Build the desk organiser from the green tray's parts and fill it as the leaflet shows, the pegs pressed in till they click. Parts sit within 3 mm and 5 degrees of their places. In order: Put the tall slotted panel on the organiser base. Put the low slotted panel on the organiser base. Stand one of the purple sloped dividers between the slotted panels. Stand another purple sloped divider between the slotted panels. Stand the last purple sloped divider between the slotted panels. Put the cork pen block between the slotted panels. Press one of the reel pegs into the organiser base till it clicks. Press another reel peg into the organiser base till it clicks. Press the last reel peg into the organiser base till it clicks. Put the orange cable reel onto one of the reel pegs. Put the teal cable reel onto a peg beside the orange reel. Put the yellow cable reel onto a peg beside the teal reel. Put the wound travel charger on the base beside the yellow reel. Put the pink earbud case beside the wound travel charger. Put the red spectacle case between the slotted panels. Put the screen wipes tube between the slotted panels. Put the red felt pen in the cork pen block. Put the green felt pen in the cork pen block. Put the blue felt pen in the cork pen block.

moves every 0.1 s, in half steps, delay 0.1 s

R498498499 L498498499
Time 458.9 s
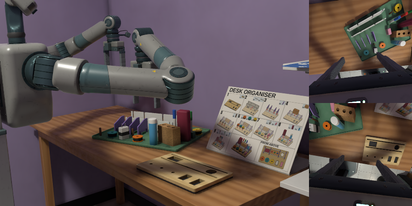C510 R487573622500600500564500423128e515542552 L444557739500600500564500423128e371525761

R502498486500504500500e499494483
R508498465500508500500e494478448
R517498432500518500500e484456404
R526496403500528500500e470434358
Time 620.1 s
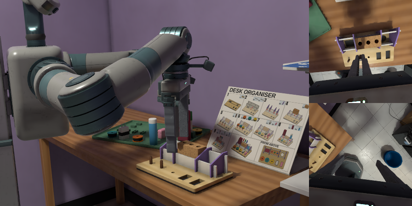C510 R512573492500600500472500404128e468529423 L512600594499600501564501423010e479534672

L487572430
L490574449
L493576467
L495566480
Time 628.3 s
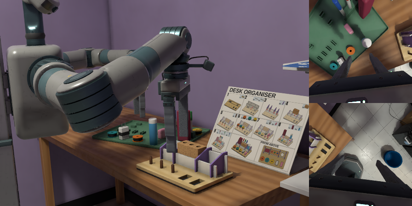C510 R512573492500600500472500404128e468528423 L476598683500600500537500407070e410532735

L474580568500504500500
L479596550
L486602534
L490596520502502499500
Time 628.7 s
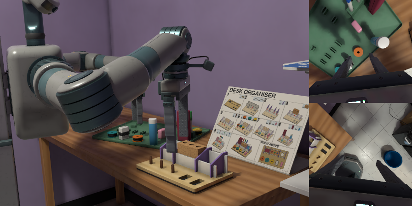C510 R512573492500600500472500404128e468528423 L472610694499600499535499406070e400536738

L495572511
L497550503
L498526501
L498514499
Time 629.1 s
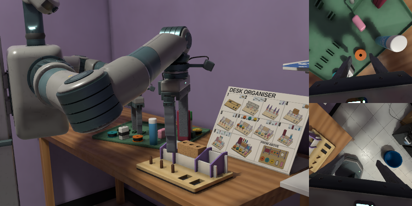C510 R512573492500600500472500404128e468528423 L471621696500600500534500406070e398541737

hold
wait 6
L499500498
hold
hold
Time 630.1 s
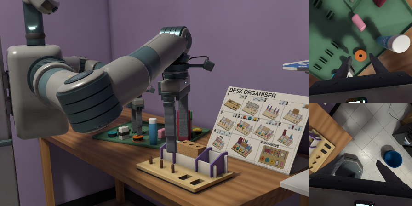C510 R512573492500600500472500404128e468528423 L472623696500600500534500406070e398542737

L498498499
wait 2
L498516501
L500532500
L498548499
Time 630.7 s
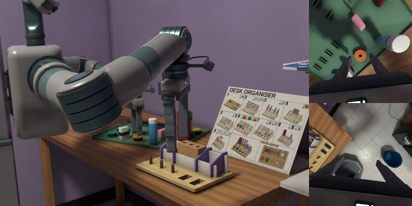C510 R512573492500600500472500404128e468528423 L472623696500600500534500406070e399542737

L498548499
L498536499
hold
hold
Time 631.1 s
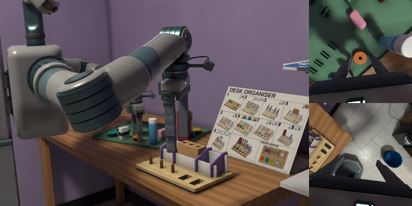C510 R512573492500600500472500404128e468528423 L472630696500600500534500406070e399546737

hold
hold
L499500502500500500470
hold
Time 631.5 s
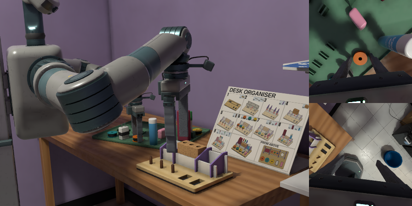C510 R512573492500600500472500404128e468528423 L472631696500600500534500406070e399546737

hold
L498498499
L498494499e502494501
L498474499e501482502
L499448498
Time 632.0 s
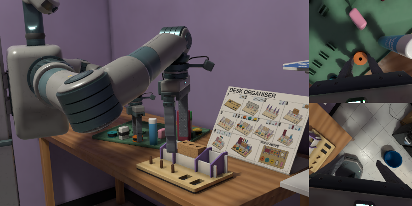C510 R512573492500600500472500404128e468528423 L472631696500600500534500406051e399546737

L500416494
L500390485500498500500
L504372472
L508366457499496502500
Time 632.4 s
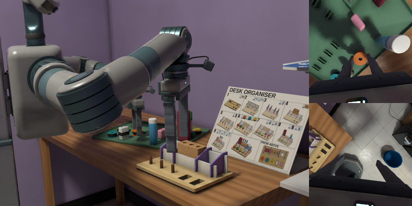C510 R512573492500600500472500404128e468529423 L472621695500600500534500406051e399541737

L513372433499494502500e555448491
Re502496501 L517386411499492502500e573448485
L520408387499490502500
L524432374500486500500
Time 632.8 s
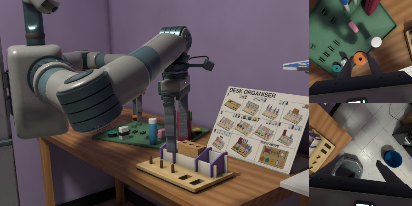C510 R512573492500600500472500404128e468528423 L474602686500600500537500407051e405534736

L525458362500484500500
L527480356498484499500
L527500354498484499500e632498438
L527512354498482499500e629502433
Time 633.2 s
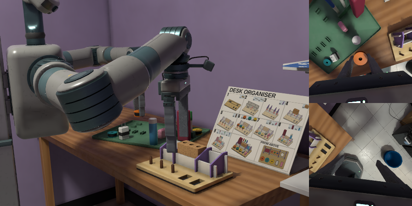C510 R512573492500600500472500404128e468528423 L477593667500600501544501410051e422529731

L527522354498482499500e630510423
L527528354498482499500e629512412
L527534354498482499500
L527538356498484499500
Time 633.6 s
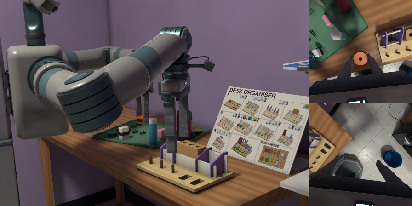C510 R512573492500600500472500404128e468528423 L482596644500600501552501415051e442530719

L525540362498484499500
L523542367498486499500
L521544381498488499500
L519546395498490499500
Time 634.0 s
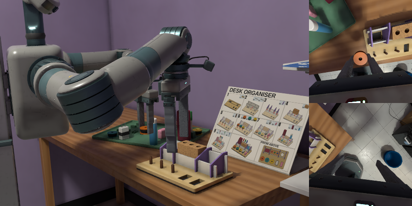C510 R512573492500600500472500404128e468528423 L486602623499600501559501420051e460534703

L516546415499492498500
L511544432499494498500
L507546452
L504544470
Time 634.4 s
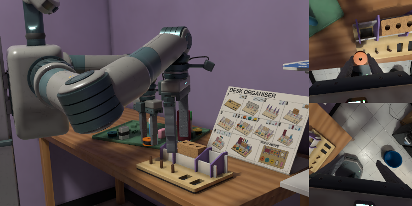C510 R512573492500600500472500404128e468528423 L489609608499600500563501422051e469540690

L501538484500498500500
L500528492
L499518498
L498512499
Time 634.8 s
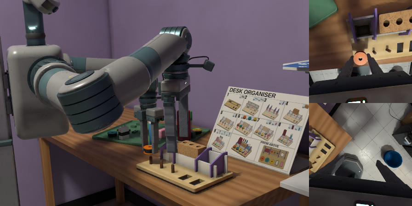C510 R512573492500600500472500404128e468528423 L489616604500600500564501423051e471544687

hold
hold
L498500501
hold
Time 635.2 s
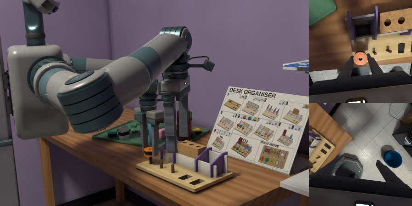C510 R512573492500600500472500404128e468528423 L489618604500600500564501423051e471545686

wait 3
L498500499
L498502499
L498506499
L498508499
L498510499
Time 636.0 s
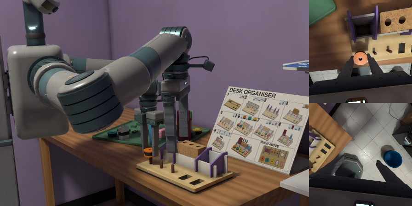C510 R512573492500600500472500404128e468528423 L489618604499600500564501423051e471546686

L498512501
L498514501
L498514501
L498514501
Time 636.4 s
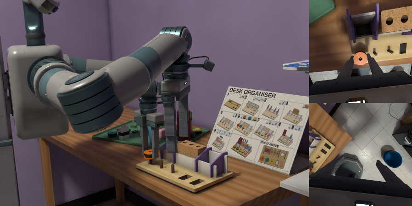C510 R512573492500600500472500404128e468528423 L489620604499600500564501423051e471547686

L498514501
L498514501
L498514501
L498514499e501504498
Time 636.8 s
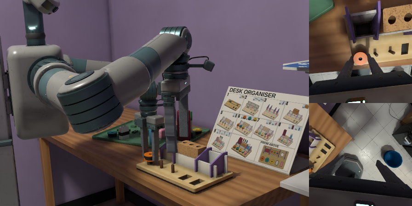C510 R512573492500600500472500404128e468528423 L489623604499600500564501423051e470549686

L498512499
L498512499
L498512499
L498514501
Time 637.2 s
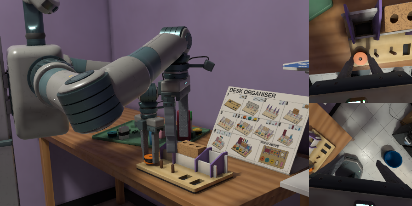C510 R512573492500600500472500404128e468528423 L489625604500600500564501423051e470549686

L498514501
hold
hold
hold
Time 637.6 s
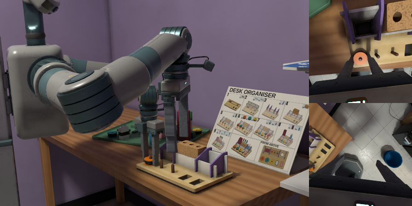C510 R512573492500600500472500404128e468528423 L489627604500600500564501423051e470551686

L498500501500500500519
hold
hold
hold
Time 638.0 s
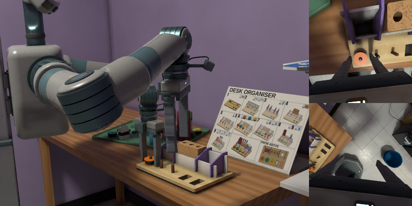C510 R512573492500600500472500404128e468528423 L489627604499600500564501423070e470551686

L498494501
L497476503
L493452509500502500500
L487428523500504500500
L478412541500508500500
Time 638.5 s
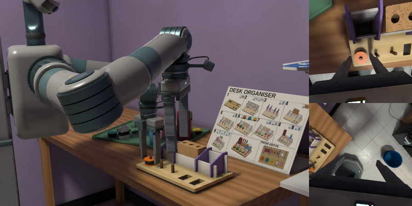C510 R512573492500600500472500404128e468528423 L489624605499600500564501423070e470550686

L466410569500514500500
L457418594500520500500
L447432612500526500500
L441446620500530500500e410454605
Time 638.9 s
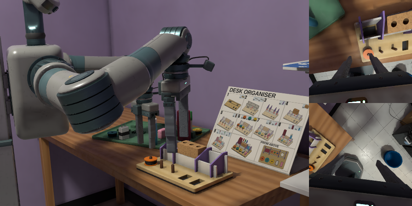C510 R512573492500600500472500404128e468528423 L485611615500600500558500419070e466541695

L439460626500532500500e396460608
Re504502501 L436470629499534502500
L435480631499536502500
L435486633501538502500
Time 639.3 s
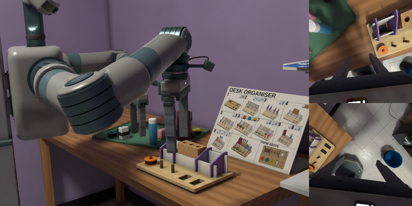C510 R512573492500600500472500404128e468529423 L476605634500600500543500410070e451535712

L435492633502538501500
L435496633502540501500
L435498633502540501500
L435500633500540500500
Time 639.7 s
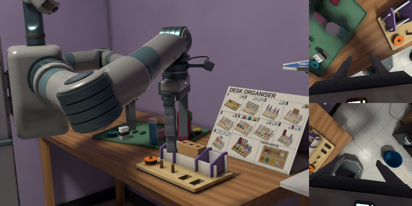C510 R512573492500600500472500404128e468528423 L467603654500600500524500403070e429533727

L435504633500540500500
L435506633500540500500
L434510635502538499500
L434512635502538499500
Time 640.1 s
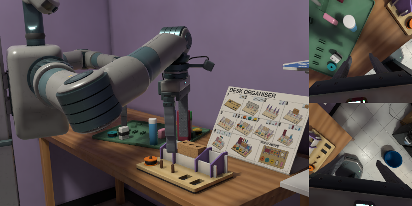C510 R512573492500600500472500404128e468528423 L458604674500600499503499400070e404533737

L435516633502536499500
L435518631502536501500e356496503
L437522626502534501500
L441526618502530501500
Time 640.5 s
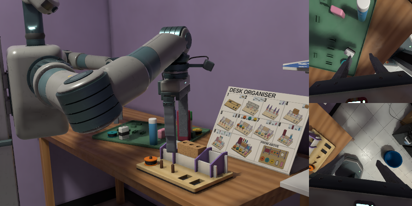C510 R512573492500600500472500404128e468528423 L449607695500600499484499401070e379534740

L449530606502526501500
L455536593502522501500
L462540576502516501500
L468544560502512501500
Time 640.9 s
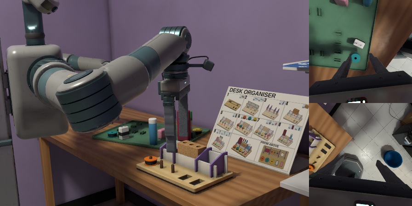C510 R512573492500600500472500404128e468528423 L441611711500600499470499405070e363534738

L477546543502508499500
L484548529
L491542516
L494534507500502500500
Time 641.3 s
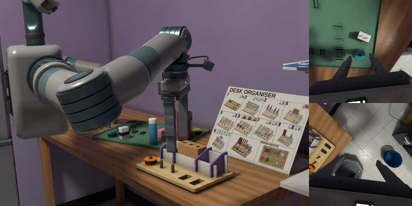C510 R512573492500600500472500404128e468528423 L438619718500600500466500406070e357535737

L498522501
L498512499
hold
hold
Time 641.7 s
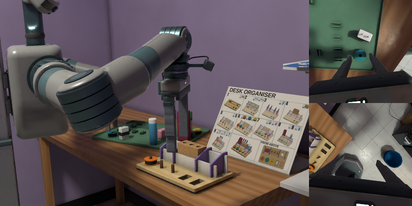C510 R512573492500600500472500404128e468528423 L438622718500600500466499406070e357536737

hold
L500516500
L500532500
L500548500
L498548499
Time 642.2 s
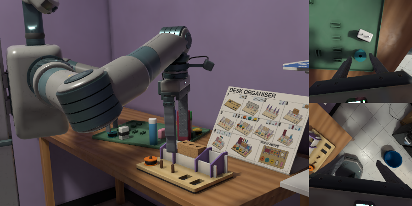C510 R512573492500600500472500404128e468528423 L438624718500600500466500406070e358536738

L498536499
hold
L498508499
L498502499
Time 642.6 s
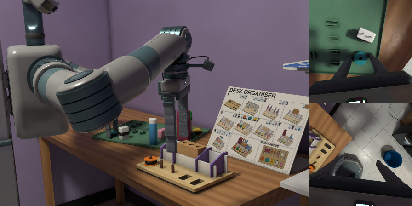C510 R512573492500600500472500404128e468528423 L438631718500600500465500406070e359538738

hold
hold
L498498499500500500470
hold
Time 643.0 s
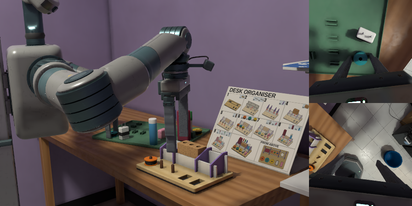C510 R512573492500600500472500404128e468528423 L438631718500600500465500406070e359538738

hold
hold
L498494499
L500476500
L501450498
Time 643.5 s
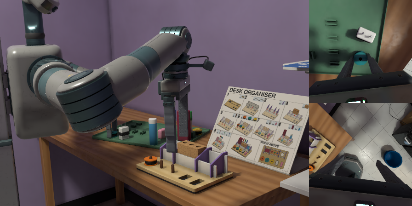C510 R512573492500600500472500404128e468528423 L438631718500600500465499406050e359538738

L505420491
L508398479
L518390459
Re502502501 L527394441e537478509
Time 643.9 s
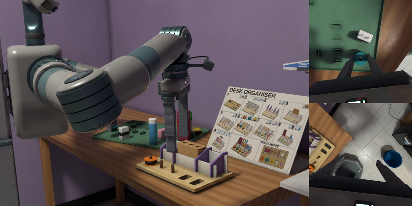C510 R512573492500600500472500404128e468528423 L439622718500600500466500406050e358536738

L540412418
L550434398
L556458383
L561478374
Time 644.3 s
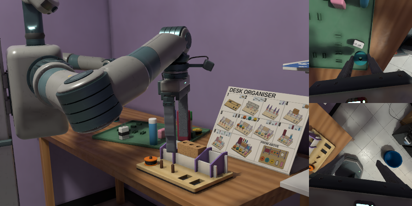C510 R512573492500600500472500404128e468528423 L444607707500600500466500406050e365533739

L562490370e647496502
L563496368
L563498368
L563498368
